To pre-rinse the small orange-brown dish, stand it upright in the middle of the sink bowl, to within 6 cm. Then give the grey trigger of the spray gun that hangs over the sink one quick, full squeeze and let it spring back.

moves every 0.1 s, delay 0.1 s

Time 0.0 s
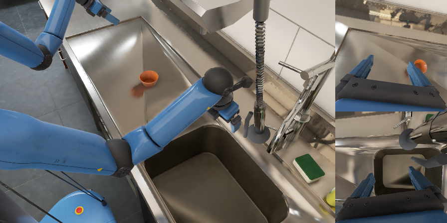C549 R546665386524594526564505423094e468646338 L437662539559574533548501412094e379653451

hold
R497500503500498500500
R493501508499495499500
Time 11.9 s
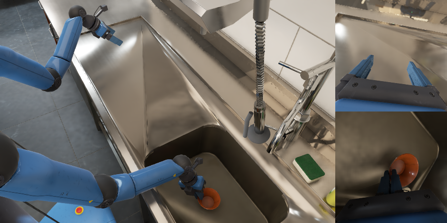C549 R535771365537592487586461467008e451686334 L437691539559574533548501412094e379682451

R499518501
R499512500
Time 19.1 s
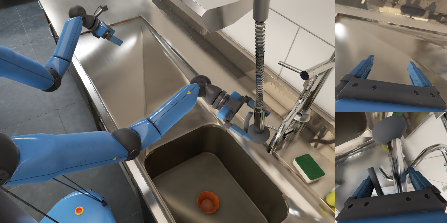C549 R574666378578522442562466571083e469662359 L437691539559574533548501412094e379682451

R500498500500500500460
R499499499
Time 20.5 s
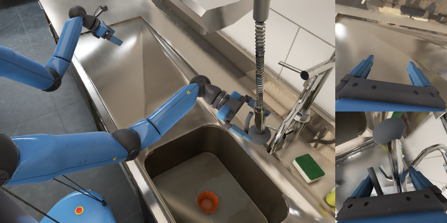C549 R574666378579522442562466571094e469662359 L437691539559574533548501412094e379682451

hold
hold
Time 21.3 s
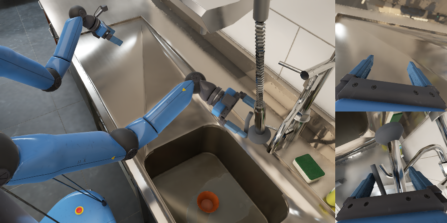C549 R569664382579522442562466571094e467663360 L437691539559574533548501412094e379682451

R466490524
R468491523
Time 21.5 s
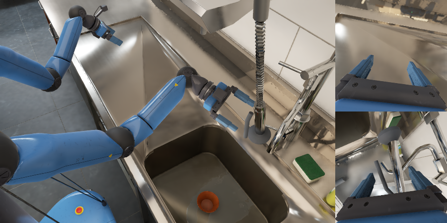C549 R562662387579522443561466571094e463664362 L437691539559574533548501412094e379682451

R474492519
R482494513
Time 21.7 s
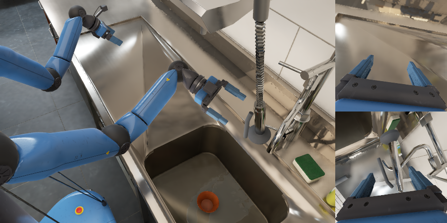C549 R556661391579522443561466571094e460665365 L437691539559574533548501412094e379682451

R489496508
R495499503
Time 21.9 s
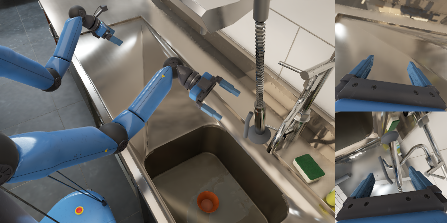C549 R551659395579522442561466571094e458664366 L437691539559574533548501412094e379682451

R498500501
hold
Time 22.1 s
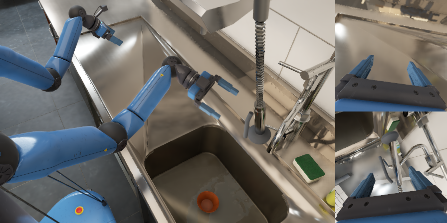C549 R551659395579522442562466571094e458664367 L437691539559574533548501412094e379682451

hold
hold
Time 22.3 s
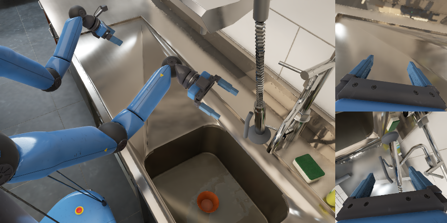C549 R551659395579522442562466571094e457664367 L437691539559574533548501412094e379682451

hold
hold
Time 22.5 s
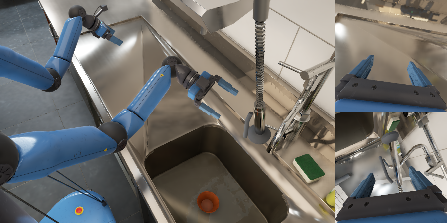C549 R551659395579522442562466571094e457664367 L437691539559574533548501412094e379682451

hold
hold
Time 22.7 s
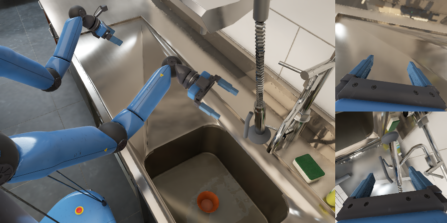C549 R551659395579522442562466571094e457664367 L437691539559574533548501412094e379682451

hold
hold
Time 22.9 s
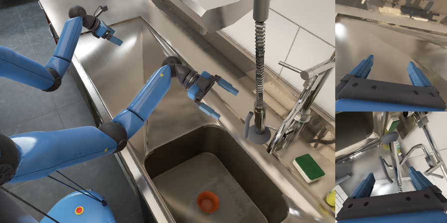C549 R551659395579522442562466571094e457664367 L437691539559574533548501412094e379682451

hold
hold
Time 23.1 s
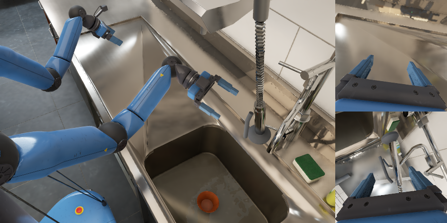C549 R551659395579522442562466571094e457664367 L437691539559574533548501412094e379682451

hold
hold
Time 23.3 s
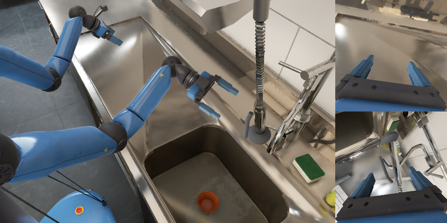C549 R551659395579522442562466571094e457664367 L437691539559574533548501412094e379682451

hold
hold
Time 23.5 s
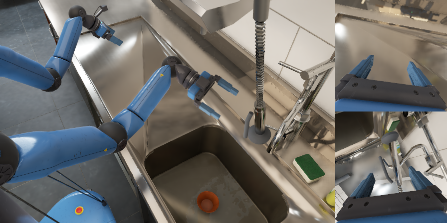C549 R551659395579522442562466571094e457664367 L437691539559574533548501412094e379682451

done
